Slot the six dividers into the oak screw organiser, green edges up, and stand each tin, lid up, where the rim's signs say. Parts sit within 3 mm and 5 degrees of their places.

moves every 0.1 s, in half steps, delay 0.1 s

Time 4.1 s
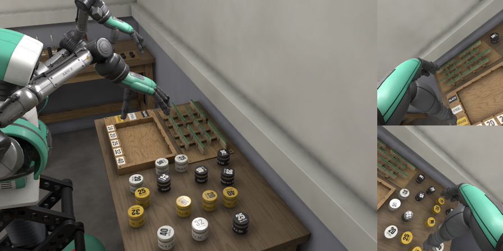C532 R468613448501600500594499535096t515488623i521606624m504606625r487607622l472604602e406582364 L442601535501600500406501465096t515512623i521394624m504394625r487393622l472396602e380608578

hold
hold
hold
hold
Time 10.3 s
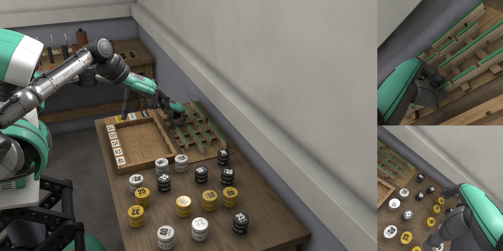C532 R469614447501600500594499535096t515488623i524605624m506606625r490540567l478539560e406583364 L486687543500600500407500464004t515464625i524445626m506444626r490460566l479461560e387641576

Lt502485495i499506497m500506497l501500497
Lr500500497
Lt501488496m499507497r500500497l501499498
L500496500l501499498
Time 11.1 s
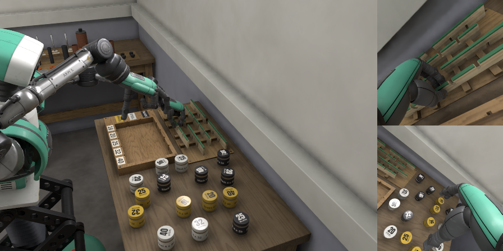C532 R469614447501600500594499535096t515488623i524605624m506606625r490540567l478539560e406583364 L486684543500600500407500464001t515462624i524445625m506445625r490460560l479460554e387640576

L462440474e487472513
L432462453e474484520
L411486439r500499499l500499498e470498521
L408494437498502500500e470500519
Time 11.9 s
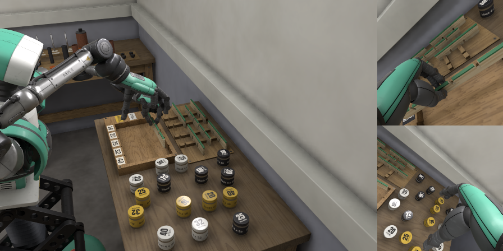C532 R469614447501600500594499535096t515488623i524605624m506606625r490540567l478539560e406582364 L462673527501600500406501465001t515462624i523445625m506446625r490458556l478458551e380636582

L487526491
hold
hold
hold
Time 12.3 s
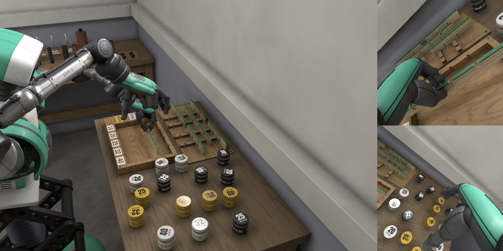C532 R469614447501600500594500535096t515488623i524605624m506606625r490540567l478539560e406582364 L457677524501600499406500465001t515462624i523445625m506446625r490458556l478458551e379638582

L500500500
L502504500502500498500
L504508500504502496500
L504510498506504497500
L504510498
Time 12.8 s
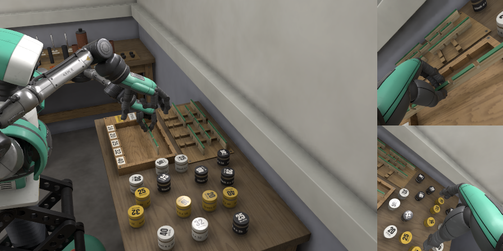C532 R469614447501600500594499535096t515488623i524605624m506606625r490540567l478539560e406582364 L458678524501600501406502465001t515462624i523445625m506446625r490458556l478458551e379638582

L502510500
L500510502
L500510502
L498512500
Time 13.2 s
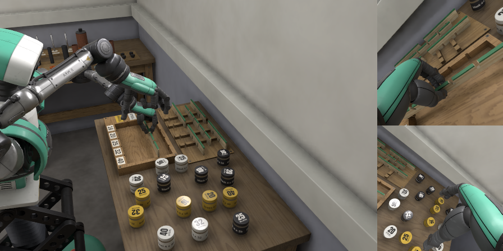C532 R469614447501600500594499535096t515488623i524605624m506606625r490540567l478539560e406582364 L459680524502600503406503467001t515462624i523445625m506446625r490458556l478458551e379639581

L500512500
L500512500
L500510500
L498510500
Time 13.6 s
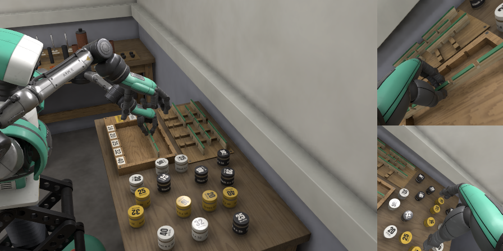C532 R469614447501600500594499535096t515488623i524605624m506606625r490540567l478539560e406582364 L459683524502600503406503467001t515462624i523445625m506446625r490458556l478458551e379640581

L500512500
L500512500
L500512498
L500510498
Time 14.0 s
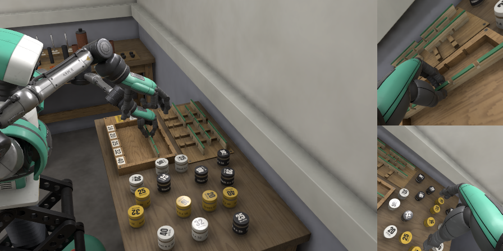C532 R469614447501600500594499535096t515488623i524605624m506606625r490540567l478539560e406582364 L459685524502600503406503467001t515462624i523445625m506446625r490458556l478458551e379641581

L500510500
hold
hold
hold
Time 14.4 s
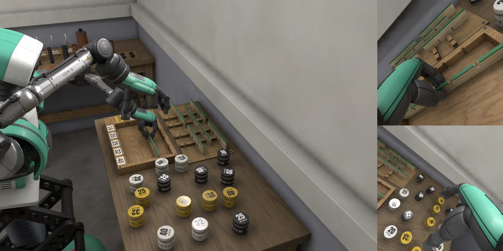C532 R469614447501600500594499535096t515488623i524605624m506606625r490540567l478539560e406582364 L459687524503600503406503467001t515462624i523445625m506446625r490458556l478458551e379642581

L498502500500500500500t501489497i499505498r500499500
L498500500t500496499i500502500m500503499
Lt500501500i500499500m500499500r500501500
L500500500i500499500r500501500
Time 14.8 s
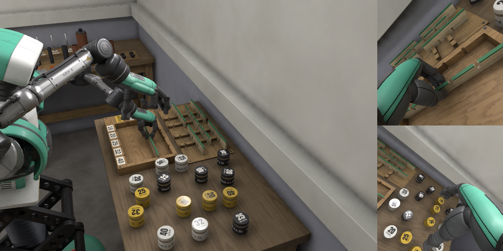C532 R469614447501600500594499535096t515488623i524605624m506606625r490540567l478539560e406582364 L458687524503600503406503467002t515462625i524445626m506445626r490457556l478458551e378642581

Lt500502500i500498500m500498500
Lt500502500i500497500m500497500
Lt500504500i500495500m500495500
L500496500t500508500i500492500m500491500r500502503l500501501
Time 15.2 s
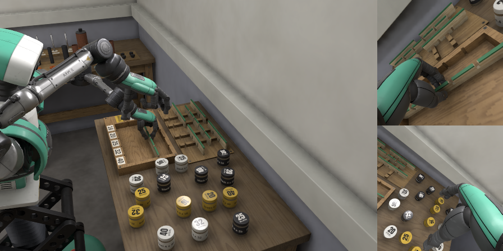C532 R469614447501600500594499535096t515488623i524605624m506606625r490540567l478539560e406582364 L459687524502600503406503467007t514465625i524442626m506443625r490458556l478458551e379642581

L500478500i500493500r500501506l501502505
L504456502r500501505l500502504e504478502
L527448515500500498500r500500503l501501506e510472499
L555452530500498496500t501500500m501499500r500500502
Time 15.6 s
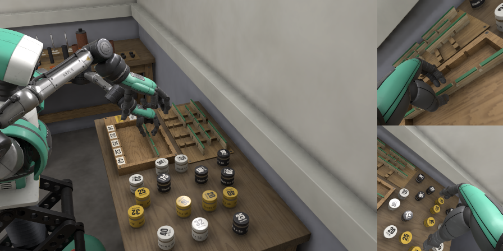C532 R469614447501600500594499535096t515488623i524605624m506606625r490540567l478539560e406582364 L459681525503600503406503467022t514472625i524435626m506435626r490460561l478460555e379640581

L578470542500498496500r500500502l501500504
L591486551500498496500r500500502l500500502
L597496554501500494500r500500502
L597498554501498492500r500500502l500500501e530498479
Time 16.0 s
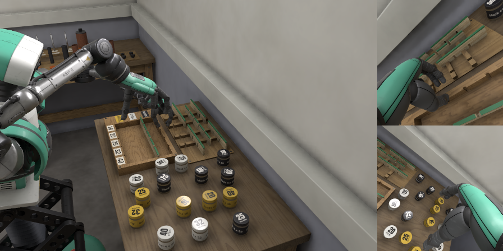C532 R469614447501600500594499535096t515488623i524605624m506606625r490540567l478539560e406583364 L475676533505600503406505466023t515472625i524435626m507434626r490460564l478461559e383637579

L597498554r500500502e537494473
L597498554503498494500e539494468
L595502553503498492500e540498466
L588506549503498490500
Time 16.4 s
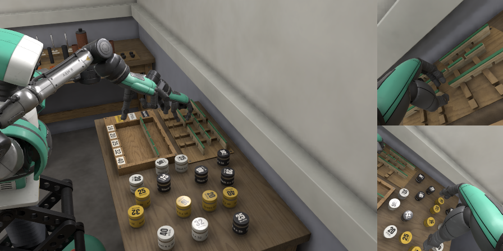C532 R469614447501600500594499535096t515488623i524605624m506606625r490540567l478539560e406582364 L495676544508600504407509465023t515472625i524435626m507434626r490460566l478461560e391637574

L569514539
L546520525
L523516512
hold
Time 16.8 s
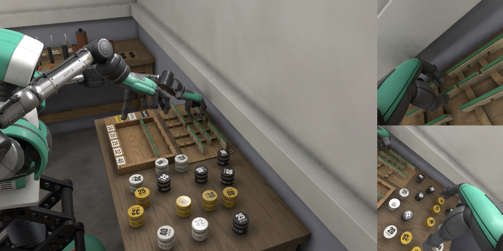C532 R469614447501600500594499535096t515488623i524605624m506606625r490540567l478539560e406582364 L508679551511599504407512464023t515472625i524435626m507434626r490460566l478461560e398637567

hold
hold
L500504504497500506500
L502508504495500512500t500497500i500504500m500503500
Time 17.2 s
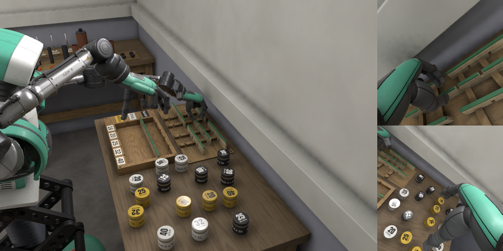C532 R469614447501600500594499535096t515488623i524605624m506606625r490540567l478539560e406582364 L508679551511599505407512464023t515472625i524435626m507434626r490460566l478461560e398638566

L502516504492502515500t500495500i500506500m500506500
L500526502494502516500t500495500i500506500
L498534504497500510500t500495500i500506500m500506500
L500532502t500495500i500506500m500506500
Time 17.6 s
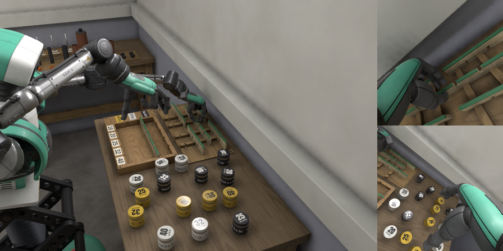C532 R469614447501600500594499535096t515488623i524605624m506606625r490540567l478539560e406582364 L508683552501600500406501465012t515467625i524440626m507439626r490460566l478461560e401638563

L500520502t500495500i500506500m500506500
L500506500500500500500t500495500i500507500m500506500
Lt500498499i500503499
Lt500494498i499504498m499502498
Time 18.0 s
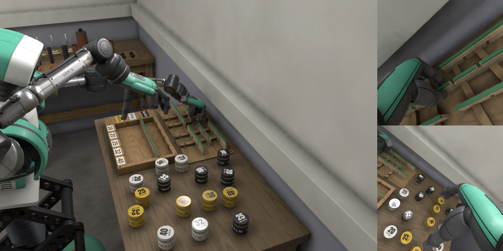C532 R469614447501600500594499535096t515488623i524605624m506606625r490540567l478539560e406582364 L508687552500600500407500464003t515464625i524445627m507445626r490460566l478461560e401640562

Lt501490496i498506497m499504497r500500497l501500498
Lt501485495i499505497m499504497
Li499504497r500500497l501500497
Lr500500497l501500497
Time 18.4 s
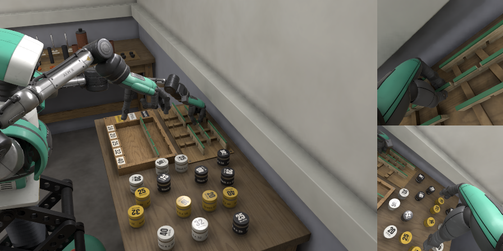C532 R469614447501600500594499535096t515488623i524605624m506606625r490540567l478539560e406582364 L508687552500600500407500464002t515464624i524448626m506447625r490460563l479461558e401640562

L498498500i498506496
L498482500t501488496r500500497l500500498
L498462500r500499497l500500498
L496438498
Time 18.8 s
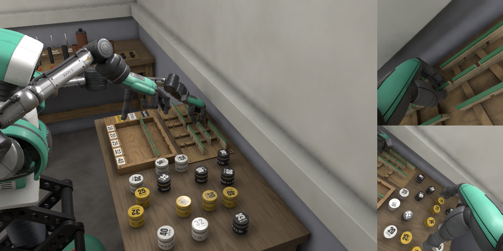C532 R469614447501600500594500535096t515488623i524605624m506606625r490540567l478539560e406582364 L508685552500600500407500464001t515462624i524446625m506446625r490460560l479460555e401640562

L485426492t502488496r500499497l500499498e493466513
L452442475e472474535
L418468458e450490555
L399490448r500499499l500499498e444504557
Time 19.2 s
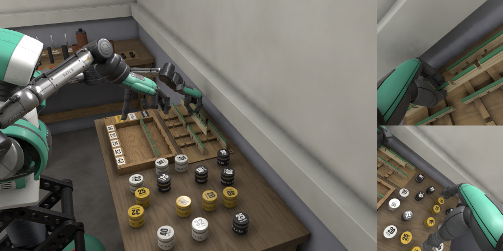C532 R469614447501600500594499535096t515488623i524605624m506606625r490540567l478539560e406582364 L502673549501600500407501464001t515462624i524446625m506446625r490459557l478459553e399634566

L395498448e447504549
L395500446e450504541
L395502444r499499499e455504534
L395502444e459502528
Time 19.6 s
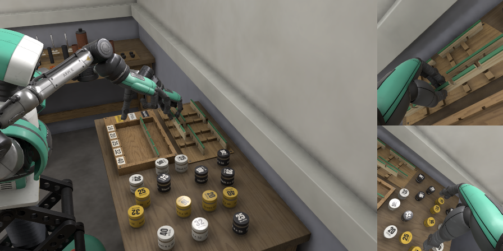C532 R469614447501600500594500535096t515488623i524605624m506606625r490540567l478539560e406583364 L481672538501600500407501464001t515462624i524446625m506446625r490458557l478459551e387635576

L395502446e464500523
L395502446e468500519
L397500446
L403502448
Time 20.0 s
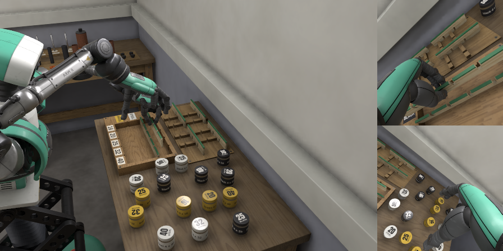C532 R469614447501600500594499535096t515488623i524605624m506606625r490540567l478539560e406583364 L460672527501600500407501464001t515462624i524446625m506446625r490458556l478459551e379635582

L414508455
L441520468
L468530483
L489524493
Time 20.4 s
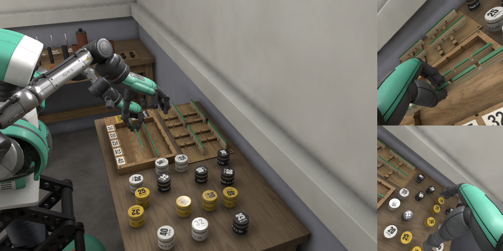C532 R469614447501600500594499535096t515488623i524605624m506606625r490540567l478539560e406583364 L445675520501600500407501464001t515462624i524446625m506446625r490458556l478459551e376637584

L496510498500500502500
L500500500
hold
hold
hold
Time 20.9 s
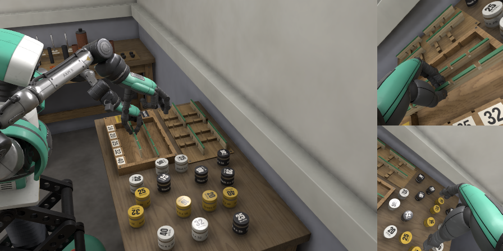C532 R469614447501600500594499535096t515488623i524605624m506606625r490540567l478539560e406583364 L444677519500600500407500464001t515462624i524446625m506446625r490458556l478459551e376638584

L502502500502500502500
L502506500504498502500
L504510500506498503500
L502510498
